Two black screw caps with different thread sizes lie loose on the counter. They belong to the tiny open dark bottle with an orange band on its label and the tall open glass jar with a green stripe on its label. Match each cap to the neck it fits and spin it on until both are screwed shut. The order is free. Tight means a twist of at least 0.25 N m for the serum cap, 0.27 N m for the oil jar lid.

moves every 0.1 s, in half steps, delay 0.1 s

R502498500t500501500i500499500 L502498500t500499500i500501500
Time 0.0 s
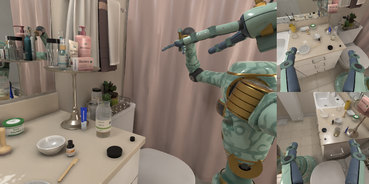C515 R540499442448551431418495558083t500451596i500549597e589530493 L526497317433542561570508571083t500550596i500451597e586534289

R497510494514492512500t500509500i500488500 L484500514498498498500t500490500i500512500
R488526483536480530500t500512500 L452500538497494492500t500488500
R479540474553468542500t500511500i500489500 L427508559495490491500t500489500i500511500
R474548471564458549500t500508499i500490499 L413518567495488489500t500492499i500510499
R474552467568452550500t500507500i500489500 L415538567497490490500t500493500i500511500
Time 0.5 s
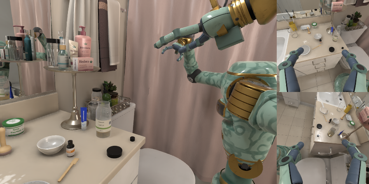C515 R536506438447558438415460535063t500462597i500537597e586531491 L514498326432547556566507574064t500537597i500463597e581529288

R476554465570448550500t500506500i500489500 L425564559500492496500i500504500
R476554467570444548500t500506500i500494500 L432580553502490498500t500495500i500505500
R474552467568442546500t500506500i500495500 L436586552502490500500t500501500
R472554467566440544500t500507500i500496500 L438588552502492500500t500491500i500523495e462498505
R472556467564440547500t500498500i500498500 L437590550504492500500t500498500i500501500
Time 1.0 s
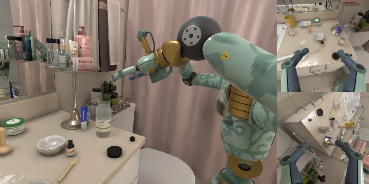C515 R527523428446570454450429450041t500473597i500525597e577536485 L491521343429550550559503580045t500531597i500475596e570524289

R474556467562438547500t500511498i500477493 L443596543507492505500t500497500
R474554467562436547500t500503500i500497500 L450602538509492509500
R474552467562438543500t500518496i500479493 L460602533510494513500
R476550471559444539500t500499500i500510502 L463598531510496515500
R481542474550452532500 L471584526508498513500
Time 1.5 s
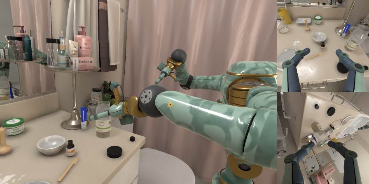C515 R520536420441571462512461409015t500484595i500510594e574540482 L478546353423542549554501584044t500528597i500473597e561524291

R488526483533468520500 L482552516505498507500
R495514493519482510500t500496501 L491528509502498504500
R497510494515486506500 L495520507502498504500
R497510494513488507500 L495520507
R497510494513488507500 L495520507500498504500
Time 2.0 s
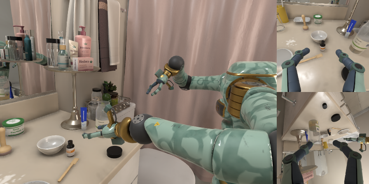C515 R516543416439572466540490409034t500477596i500522597e571541479 L473559356421535550553500585044t500528597i500473597e553530293

R497510494513488507500 L495520505502498504500
R497508494513488507500 L495520507502498504500
R497508494515488506500 L495518507
R497510494515488506500 L492518503502498504500
R493516491521480506500 L495518505502500504500
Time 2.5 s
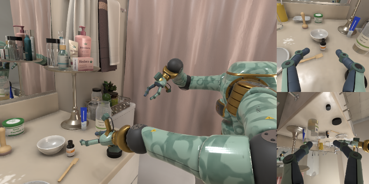C515 R515546414439572468549503413034t500477596i500522597e570540478 L471564358419532549552501585044t500528597i500473597e550531295

R483530480543460503500 L497510508
R479538476555452502500
R488524485536470500500 L504500500
hold
hold
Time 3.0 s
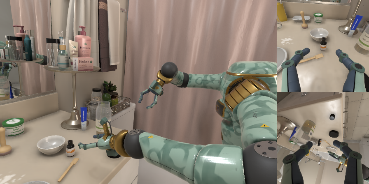C515 R511553410446581476571529436034t500477596i500522597e564536473 L470567358419531549552501585044t500528597i500473597e549536295

R504498502500500500500
hold
hold
R504498502 L504494500
R506496501 L506494499
hold
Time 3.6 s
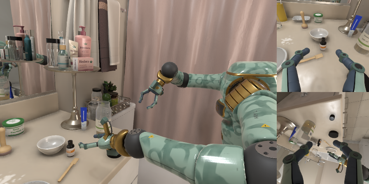C515 R511553410446581476571529436034t500477596i500522597e564536473 L470566358419531549552500585044t500528597i500473597e550536295

L504496502
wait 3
L502496500
L502494498498500502500
L500492498496500502500
L500490500494502503500
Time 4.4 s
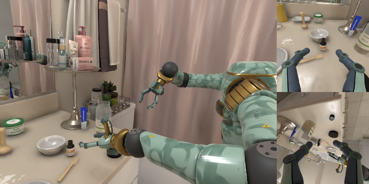C515 R511553410446581476571529436034t500477596i500522597e564536473 L470566358418530549552502585044t500528597i500473597e550536295

L498488502494502503500
L498488504494502503500e488482501
L497488506493504505500e486480504
L497488510491506505500e485484506
L496486515493506505500e483488506
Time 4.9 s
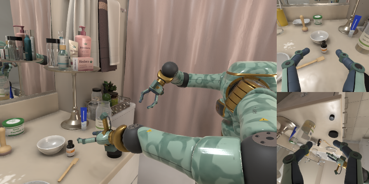C515 R511553410446581476571529436034t500477596i500522597e564536473 L469563359419531550554509584044t500528597i500473597e548533296

L496486519493508505500e481488508
L497488523493508505500e479490509
L499490528495508505500
L500494532495510505500
L500494536497510504500e476498515
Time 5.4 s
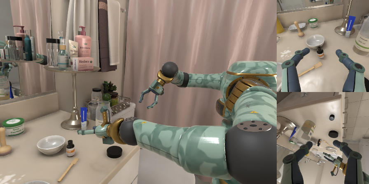C515 R511553410446581476571529436034t500477596i500522597e565536473 L468561366421531554560516578044t500528597i500473597e544530298

L503498540498510502500e476498519
L505500540500510502500
L507502537502510502500
L506506536504508500500
L506508532506506499500e486518516
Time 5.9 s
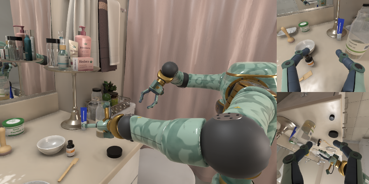C515 R512553410446581476571529436034t500477596i500522597e564536473 L468562377427529561567517572044t500528597i500473597e537530303

Re502500500 L507510525508504499500e499560508
L506512517510502497500e507568505
L505520507511498495500e510566503
L502524496513494494500e514566502
L500522486512492497500e518556500
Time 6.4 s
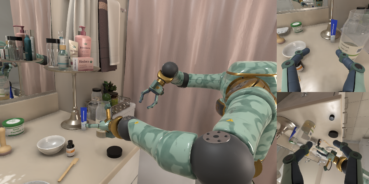C515 R511553410446581476571528436034t500477596i500522597e565536473 L469565381429527565569511572044t500528597i500473597e536538304

L502518482508492497500e518540498
L501516478508490497500e518532498
L501516472508488497500e522528495
L500514466506488497500e522524495
L500514464504490498500e523522493
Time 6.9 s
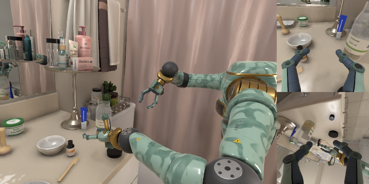C515 R511552410446581476571529436034t500477596i500522597e564536473 L468570375424524560562503578044t500528597i500473597e542549303

L502512464502490498500e521518493
L502510464500488498500e521514493
L502508466500490498500e519510494
L502508469502492498500
L503506473500492500500
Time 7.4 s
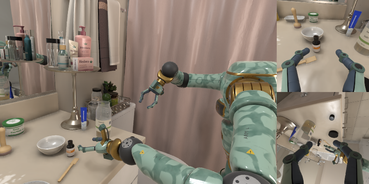C515 R512553410446581476571529436034t500477596i500522597e564536473 L467574365419526553554500584044t500528597i500473597e548553301

L504504479500494500500
L504500485500496500500
L503498492
hold
hold
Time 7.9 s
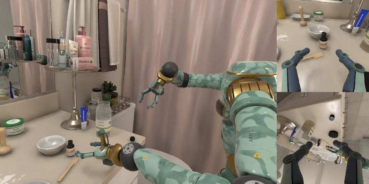C515 R511553410446581476571529436034t500477596i500522597e564536473 L467575361417526549551500586044t500528597i500473597e551554300

hold
Le501512506
Le507526509
Le510534513
Le512538517
Le513540521
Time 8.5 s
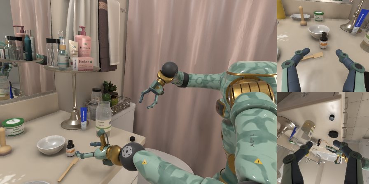C515 R512553410446581476571529436034t500477596i500522597e564536473 L467575361417526549551500586044t500528597i500473597e553558301

Le513542523
Le512546529
Le512550535
Le510540531
hold
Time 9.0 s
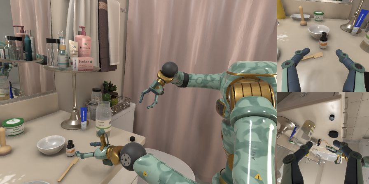C515 R511553410446581476571529436034t500477596i500522597e564536473 L467575361417526549551500586044t500528597i500473597e557571308

hold
hold
R495512493517482494500 L491508509
R486526484537462486500 L478518517
R479534478544450479500 L474522517
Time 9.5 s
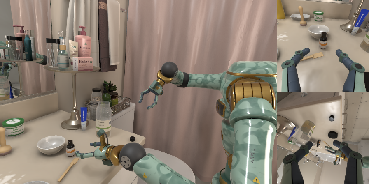C515 R511554410449583478575530441034t500477596i500522597e563535472 L466576362417526549551500586044t500528597i500473597e557573311

R479538476545442472500 L478520517
R479538474541436469500 L487510512
R477540475534432468500
R477544477528430466500
R481548478520430467500
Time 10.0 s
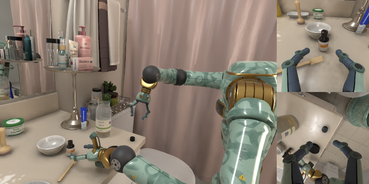C515 R504566402485599495598515509034t500477596i500522597e552530449 L461580365417526549551500586044t500528597i500473597e553575315

R488548487512442478500
R498544496505460491500
R502526500502478498500
hold
hold
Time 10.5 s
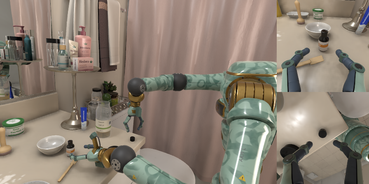C515 R502576400500600500588500547034t500477596i500522597e550534441 L461580365417526549551500586044t500528597i500473597e553575315

R502498502
R502500502t500501500 L500498502t500495500i500505500
R502516504t500506499i500491499 L485502512t500495499i500508499
R501532506t500503500i500498500 L472508521t500496500i500504500
R501538506t500508498i500489497 L467510524t500493498i500511498
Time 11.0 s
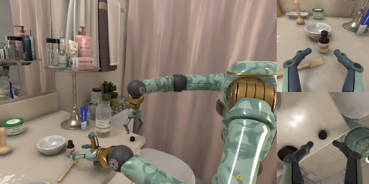C515 R502579400500600500588500547029t500480596i500519596e550535441 L458581366417526549551500586036t500524596i500477596e551575316

R502536502t500504500i500496500 L468508522498498500500t500496500i500504500
R504522500t500504501 L482504514t500495500i500505500
R504508500t500503501i500498501 L495500507500500500500t500497501i500503501
Rt500504501i500497501 Lt500496501i500504501
Rt500505500i500496501 Lt500496500i500504500
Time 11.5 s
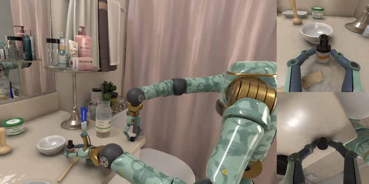C515 R501586400500600500588500547018t500486597i500514596e551539440 L452583370417526549551500586023t500517596i500484597e546576322

Rt500507498i500491497 Lt500499500i500501500
Rt500513493i500480490 Lt500492497i500512496
Rt500518490i500473483 Lt500485494i500522490
Ri500474484 Lt500480490i500528484
Rt500519490i500474484 Lt500481491
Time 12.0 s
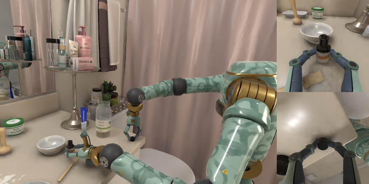C515 R501586400500600500588500547014t500488596i500512596e551539440 L452583370417526549551500586018t500515596i500486596e545576322

Ri500474485 Lt500480491i500527485
L502494502t500481491
L504478503
L511460507
L539464522
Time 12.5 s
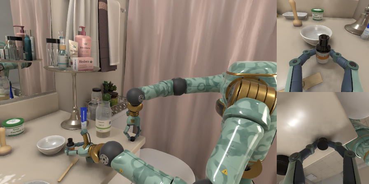C515 R501586400500600500588500547014t500488596i500512596e551539440 L453580370417526549551500586018t500515596i500486596e545576322

L567476538
L584488546500502500500e546538517
R504494502 L589496550e551536520
R504474502 L591498550e554538530
R502448502 L591496550e557536536
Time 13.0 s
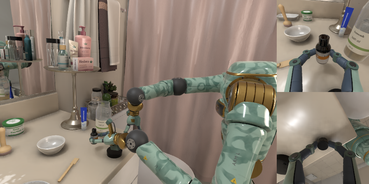C515 R501585401500600500588500547014t500488596i500512596e551539441 L472576381417526549551500586018t500515596i500486596e555584325

R504426502 L591498550e559532537
R506410501 L591498552
R510400503 L591500552
R513408505e500448504 L587502550
R514472502 L573510542500502500500
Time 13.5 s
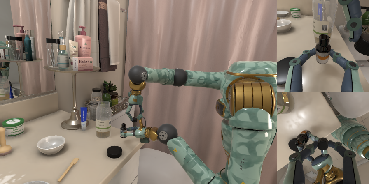C515 R502563401500600500588500547014t500488596i500512596e550528442 L496576395417526549551500586018t500515596i500486596e573592336

R512538503 L554522530
R508558501 L530530517
R504546502 L511530507
R504524502498500500500 L504518502
hold
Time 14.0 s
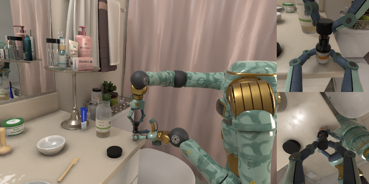C515 R504570401500600500588500547014t500488596i500512596e551531444 L506583400418526550552500585018t500515596i500486596e587593342

hold
R502498500
hold
hold
hold
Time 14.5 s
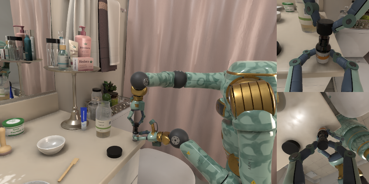C515 R504571401500600499588500547014t500488596i500512596e551531444 L506583400418526550552500585018t500515596i500486596e587593341

hold
L500500502
Le492504497
hold
hold
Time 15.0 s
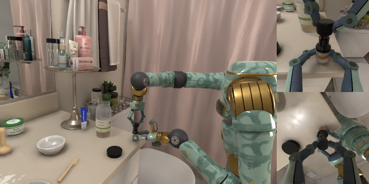C515 R504571401500600499588500547014t500488596i500512596e550531444 L505583400418526550552500585018t500515596i500486596e586594341

hold
R500502504502502498500
R498506504502504498500
R500510502500506498500
R502512502500508500500
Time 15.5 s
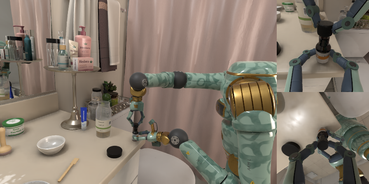C515 R504572402501600500590499544014t500488596i500512596e550532443 L505583400418526550552500585018t500515596i500486596e586594341

R504514502500508500500
R504514502500506500500
hold
hold
hold
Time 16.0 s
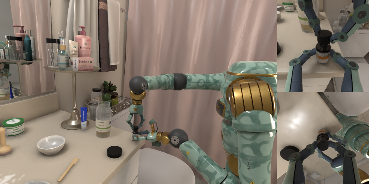C515 R504575402501600500591499540014t500488596i500512596e550533444 L505583400418526550552500585018t500515596i500486596e586594341

R502502502500528500500
R504502502500558502500
R504500502500582502500e500500504
R504500503500598500500
R504500502500606500500
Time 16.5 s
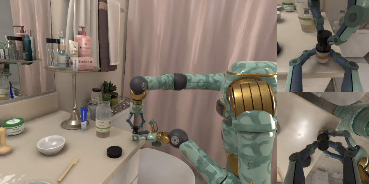C515 R504575402501600500599499485013t500488596i500512596e551534444 L505583400418526550552500585018t500515596i500486596e586594341

R506502501500608500500
R506502501500608500500e500502502
R504500502500608500500
R504500500500608500500
R506500499500608500500
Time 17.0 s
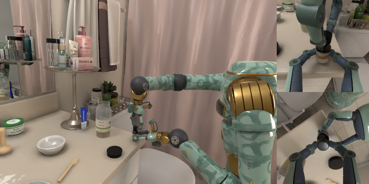C515 R504575402500600499550499413013t500488596i500512596e551534445 L505583401418526550552500585018t500515596i500486596e586593341

R504500500500608500500
R504502500500608500500
R504500498500608500500e500504496
R504500498502608500500
R502500500502608502500
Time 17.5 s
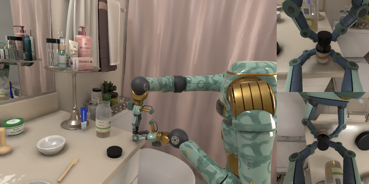C515 R505575401500600500445500417013t500488596i500512596e551537444 L505583400418526550552500585018t500515596i500486596e586593341

R502500500500608502500
R502500500500606500500
R502500500500606500500e499504494
R502500500500608502500
R502500500500608502500t500518491i500473484
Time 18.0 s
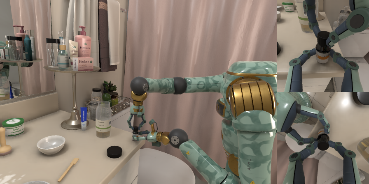C515 R504575401499600501400499502014t500488596i500512596e551539443 L505583400418526550552500585018t500515596i500486596e586593341

R502500500500606500500
R500500500500602500500
R500500500500582500500e502502496
R502500502500556502500t500514494i500479489 Lt500485494i500522490
R502500502500530502500t500505498i500492497 Lt500495499i500508498
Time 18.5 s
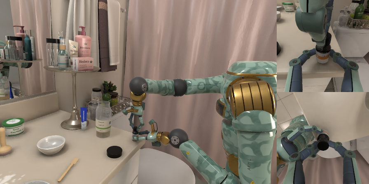C515 R504575401500600501433499574013t500488596i500512596e551540441 L505583400418526550552500585018t500515596i500486596e586593341

Rt500499500i500501500 Lt500501500i500499500
Rt500497500i500503500 Lt500503500i500497500
Rt500495500i500504500 Lt500505500i500495500
Lt500506500i500494500
Lt500504500
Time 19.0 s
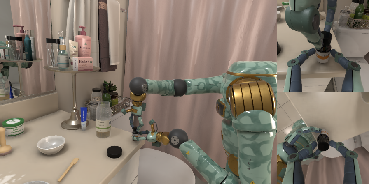C515 R504575401500600502436499577021t500484596i500516596e551540441 L505583400418526550552500585026t500519596i500482597e586593341

Rt500498500i500502500
R504496502500494500500 L502494502
R504488502498466500500i500502500 L500484502
R504482503498440500500t500499500 L498474502t500495500i500505500
R504488503498454500500 L500480502
